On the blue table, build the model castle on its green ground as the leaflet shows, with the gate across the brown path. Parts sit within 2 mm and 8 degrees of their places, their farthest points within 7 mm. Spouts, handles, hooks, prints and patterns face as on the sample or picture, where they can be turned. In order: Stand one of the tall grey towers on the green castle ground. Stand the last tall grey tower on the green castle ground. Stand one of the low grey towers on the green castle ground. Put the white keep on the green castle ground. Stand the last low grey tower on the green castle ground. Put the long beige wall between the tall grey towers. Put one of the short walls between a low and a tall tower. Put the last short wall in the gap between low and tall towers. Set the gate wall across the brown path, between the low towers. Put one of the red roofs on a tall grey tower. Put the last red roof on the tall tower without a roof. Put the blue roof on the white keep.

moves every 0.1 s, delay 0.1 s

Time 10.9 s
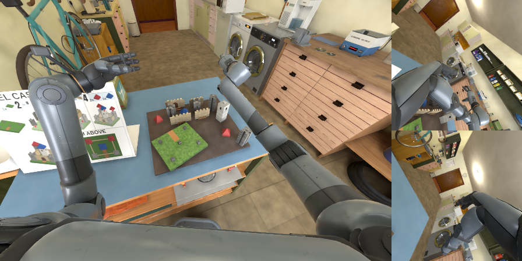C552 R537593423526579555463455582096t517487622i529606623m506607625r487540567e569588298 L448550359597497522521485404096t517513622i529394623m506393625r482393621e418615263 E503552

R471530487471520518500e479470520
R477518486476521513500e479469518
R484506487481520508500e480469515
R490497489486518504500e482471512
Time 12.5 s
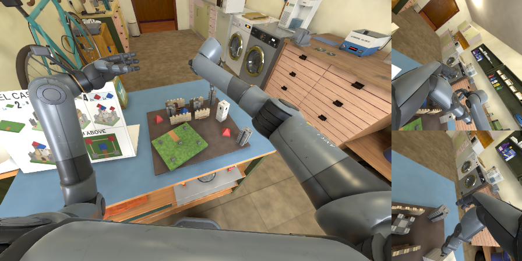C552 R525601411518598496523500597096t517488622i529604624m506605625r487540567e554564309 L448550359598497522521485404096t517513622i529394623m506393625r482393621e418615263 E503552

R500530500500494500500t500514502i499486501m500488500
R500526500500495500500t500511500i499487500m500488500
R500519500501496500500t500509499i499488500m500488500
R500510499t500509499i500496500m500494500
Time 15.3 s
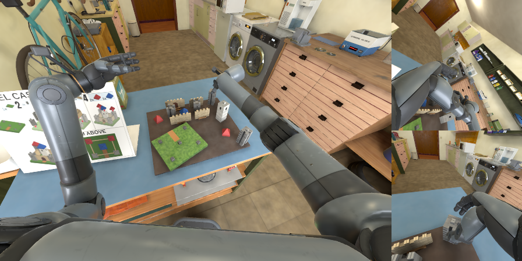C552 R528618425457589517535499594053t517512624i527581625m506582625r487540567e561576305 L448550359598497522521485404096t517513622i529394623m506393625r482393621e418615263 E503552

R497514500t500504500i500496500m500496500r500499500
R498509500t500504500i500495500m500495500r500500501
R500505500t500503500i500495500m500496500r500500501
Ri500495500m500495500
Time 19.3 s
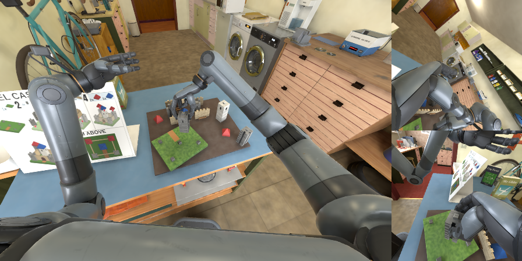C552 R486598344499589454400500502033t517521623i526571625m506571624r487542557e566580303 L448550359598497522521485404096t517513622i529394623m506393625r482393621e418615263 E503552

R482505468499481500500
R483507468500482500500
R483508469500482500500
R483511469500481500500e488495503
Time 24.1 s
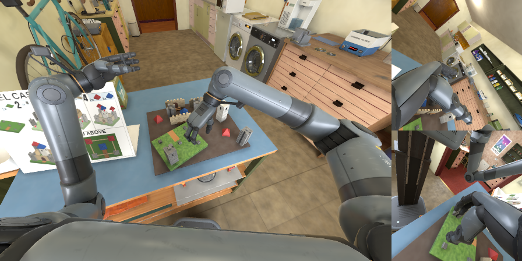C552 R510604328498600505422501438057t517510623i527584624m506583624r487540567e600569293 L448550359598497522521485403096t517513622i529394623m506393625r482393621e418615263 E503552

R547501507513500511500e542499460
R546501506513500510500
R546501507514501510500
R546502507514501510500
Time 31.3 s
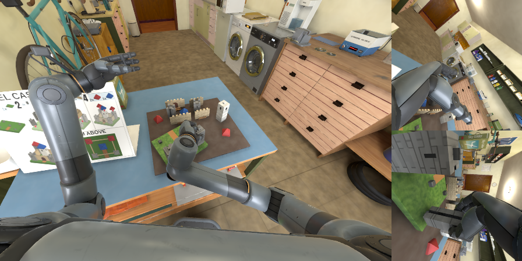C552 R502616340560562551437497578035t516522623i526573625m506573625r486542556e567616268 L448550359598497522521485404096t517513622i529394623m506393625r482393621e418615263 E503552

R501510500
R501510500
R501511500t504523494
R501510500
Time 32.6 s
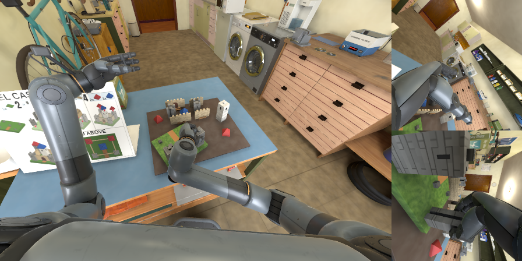C552 R502620340560562551437497578039t513519623i526574625m506575625r486542556e568616267 L448550359598497522521485404096t517513622i529394623m506393625r482393621e418615263 E503552

Rt500498500i500503500m500503500
Rt502492500i501507500m500507500r500499504
Rr500499505
Rt503495500m500504500r500499505
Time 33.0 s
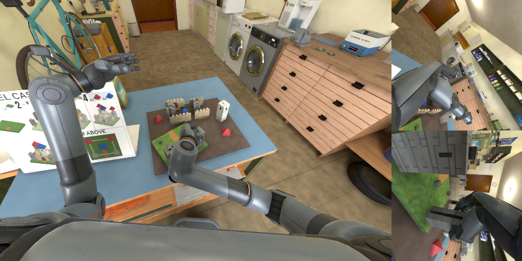C552 R503620340560562551437497578050t515514623i527580625m506581625r487541559e568616267 L448550359598497522521485404096t517513622i529394623m506393625r482393621e418615263 E503552

R498494499r500499506
R494482495r500499505
R488473497499498500500t501498500i500502500m500502500r500499504
R480470506499494500500
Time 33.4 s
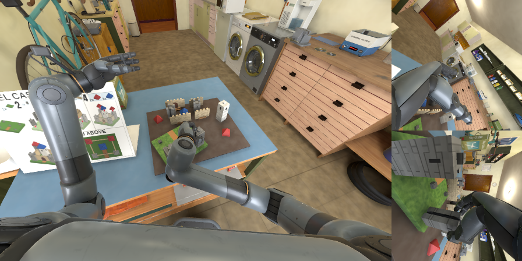C552 R500614339559562551436498577054t516512623i527582625m506582625r487540566e564616269 L448550359598497522521485404096t517513622i529394623m506393625r482393621e418615263 E503552

R475475518498490501500r500500501e484489523
R472486531497487502500e495480533
R471494540496484502500e505469542
R472497544496484502500e509463543
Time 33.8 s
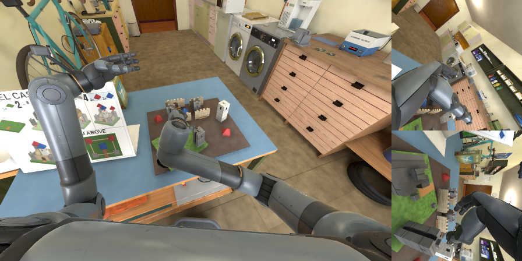C552 R487606351548565558423500564057t517510623i527583625m506584625r487540566e561607283 L448550359597497522521485404096t517513622i529394623m506393625r482393621e418615263 E503552

R473499544496484503500e503468533
R473500543496483503500e499472526
R473503542496483503500e498470525
R473506543496484503500e492472521
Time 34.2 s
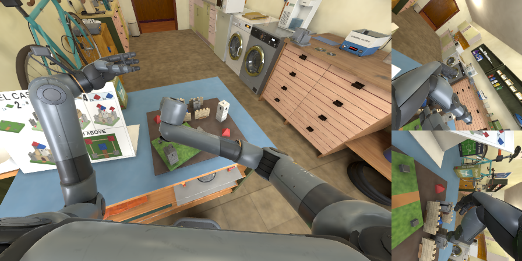C552 R474607370532570564410501543057t517510623i527583625m506584625r487540566e560593296 L448550359597497522521485404096t517513622i529394623m506393625r482393621e418615263 E503552

R476512542496484503500
R480520538496483503500
R486524530497484503500
R494523518497486502500
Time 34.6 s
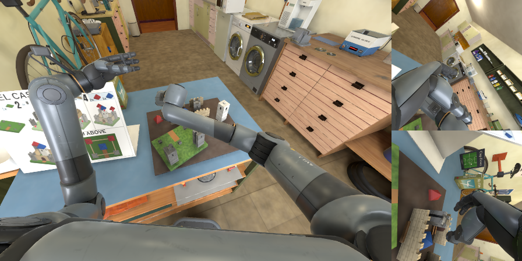C552 R464614386514575565402501521057t517510623i527583625m506584625r487540566e554585301 L448550359597497522521485404096t517513622i529394623m506393625r482393621e418615263 E503552

R500518509498489502500
R502509504
hold
hold
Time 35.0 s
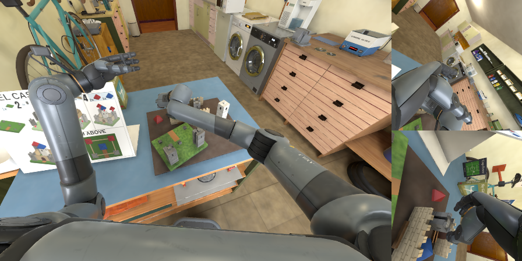C552 R463619389507576564401500511057t517510623i527583625m506584625r487540566e554584302 L448550359598497522521485404096t517513622i529394623m506393625r482393621e418615263 E503552

hold
R499510502
R499520505t500503500i500497500m500497500
R500522506t500504500i500498500m500498500
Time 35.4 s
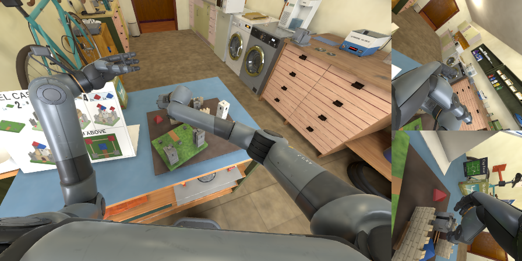C552 R463623390507576564401499512056t517511623i527583625m506583625r487540566e552585301 L448550359598497522521485404096t517513622i529394623m506393625r482393621e418615263 E503552

R501519505t500511500i500495500m500495499r500500498
R501514504t500504500m500496500r500500501
R500509502t500504500i500495500m500495500r500500501
R500504501t500503500i500495500m500496500r500500501
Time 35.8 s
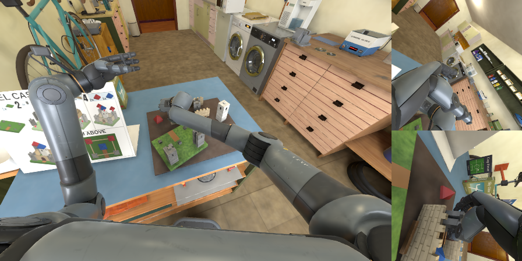C552 R463630392507576564401500511044t517518623i526578625m506578624r487540567e550586300 L448550359598497522521485404096t517513622i529394623m506393625r482393621e418615263 E503552

R500502501i500495500m500495500
Ri500495500m500495500
Rt500499500i500495500m500495500
Rt500504500i500498500m500499500
Rt501514498i500495499m500496499r500500497
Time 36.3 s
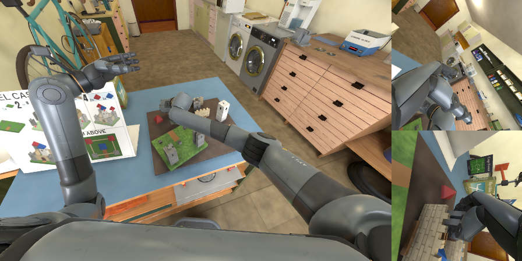C552 R463630392507576564401500511038t517518623i526573625m506573625r487540567e550586300 L448550359598497522521485404096t517513622i529394623m506393625r482393621e418615263 E503552

Rt502524495i499492498m500493497
Rt502523494i499490498m500490497r500500497
Rt502524494i499487497m500488496r500500497
Rt502523494r500500497
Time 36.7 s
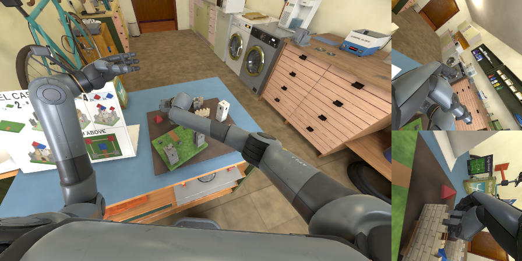C552 R463630392507576564401500511035t517522623i526573625m506574624r487540563e550586300 L448550359598497522521485404096t517513622i529394623m506393625r482393621e418615263 E503552

R501498499500499500500r500500497
R501491499500496500500r500500497
R501481500500493500500
R503468498500489500500r500501497
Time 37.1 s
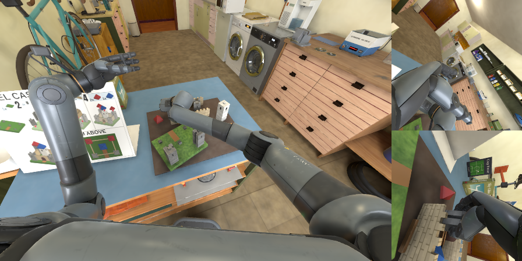C552 R463626392503576565400500506035t517522623i526573625m506573624r487540560e552584302 L448550359598497522521485404096t517513622i529394623m506393625r482393621e418615263 E503552

R506459494500486500500
R512456487499484500500
R518459479499484500500r500501499
R525470470499484500500
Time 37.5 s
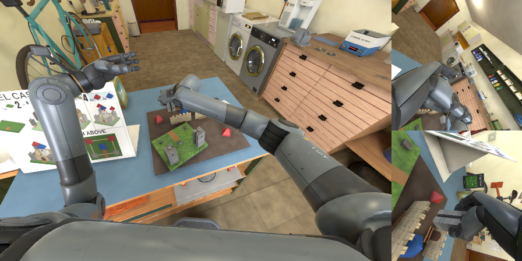C552 R468609386489576564401500483035t516522623i526573625m506573624r487541557e565575305 L448550359598497522521485404096t517513622i529394623m506393625r482393621e418615263 E503552

R530483463499483500500
R532498460499483500500
R531510462499484500500
R526523469499484499500
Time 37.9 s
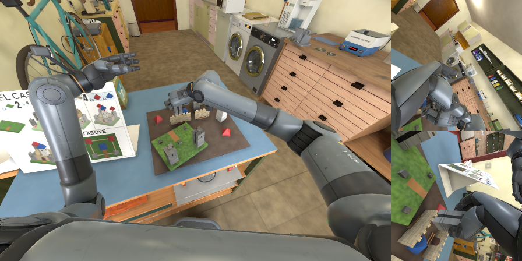C552 R481606370474576559409500459035t516522623i526573625m506573624r487542557e584576300 L448550359598497522521485403096t517513622i529394623m506393625r482393621e418615263 E503552

R518532478499484499500
R510532488499485500500
R505526496499488500500
R501514499499493500500e496502501
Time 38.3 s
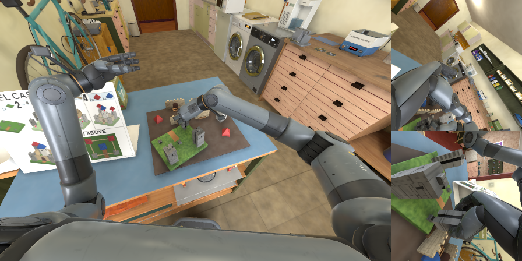C552 R486619363462576552419500441035t516522623i526573625m506573624r487542557e588580296 L448550359598497522521485404096t517513622i529394623m506393625r482393621e418615263 E503552

Re499498502
hold
hold
hold
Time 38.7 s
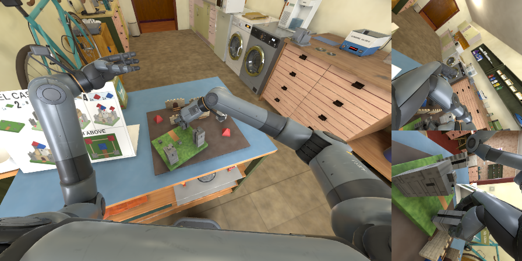C552 R486620363461577551421500439035t516522623i526573625m506573624r487542557e588579297 L448550359598497522521485404096t517513622i529394623m506393625r482393621e418615263 E503552

hold
R501502501
R501503501501500500500
R501503500
R501503499
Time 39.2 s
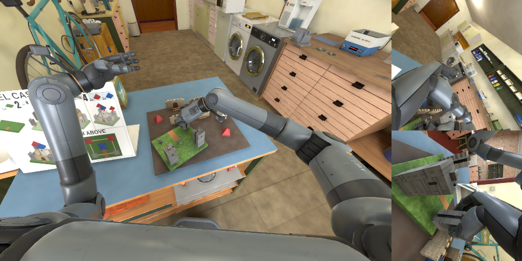C552 R486621364461576551421500439035t516522623i526573625m506573624r487542557e588580296 L448550359598497522521485404096t517513622i529394623m506393625r482393621e418615263 E503552

R500504500
R500504500
R500506500
R500509500
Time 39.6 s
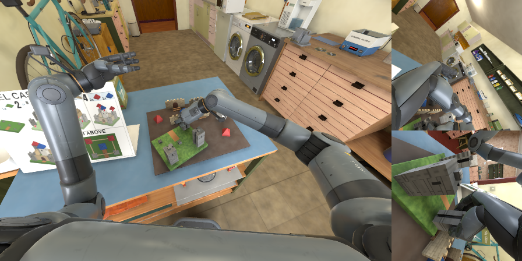C552 R486623364461576551421500439035t516522623i526573625m506573624r487542557e587581296 L448550359598497522521485404096t517513622i529394623m506393625r482393621e418615263 E503552

R501510499t504523494r500501499
R501510500
R501511500
R500510500
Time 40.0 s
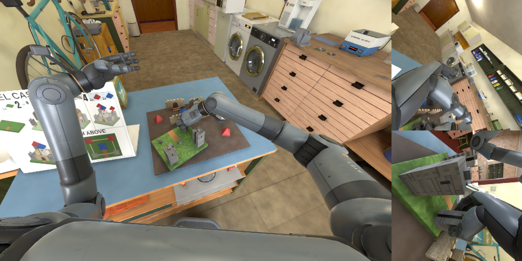C552 R486626364460576552421500439035t516522623i526572624m506573624r486543556e587582296 L448550359598497522521485403096t517513622i529394623m506393625r482393621e418615263 E503552

R500510500
R501510500
hold
hold
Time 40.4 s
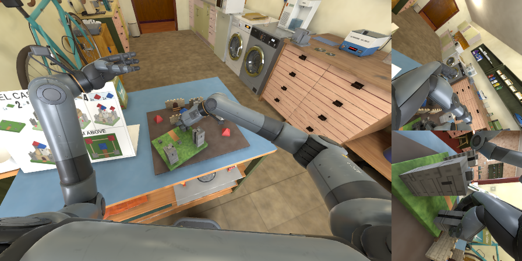C552 R486626364460576552421500439035t515521623i526572624m506573624r486543556e587582296 L448550359598497522521485403096t517513622i529394623m506393625r482393621e418615263 E503552

R501506501t504518496i499491498m500492498
R501502501t501506499i500497499m500497499
R500502501t500499500i500501500m500501500
Rt500499500i500501500m500501500
R501502500t500498500i500502500m500502500
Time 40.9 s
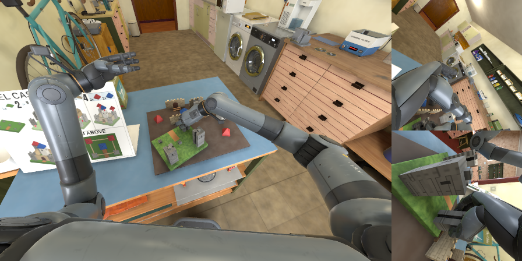C552 R486626364461576551421500439038t516520623i526573624m506574624r486543556e587582296 L448550359598497522521485404096t517513622i529394623m506393625r482393621e418615263 E503552

Rt500498500i500502500m500502500
Rt500494500i501506500m500506500r500499502
Rt501493500i501507500m500507500r500499505
Rm500505500r500499506
